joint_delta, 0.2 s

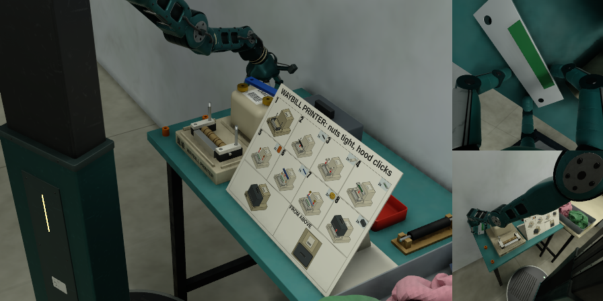R joints 0 37 35 -25 -31 -152, 629 -38 19, 5 -9 -100, -97 23 -7, 64, tips 0 -37 153, 41 24 153, -31 18 153. Torso joints 758. Base. Camera -843 -955 994, 68 49 -55, 59 -81 0

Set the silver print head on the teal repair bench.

R497495507494495505508t500500500i500500500m489506502 B500500500
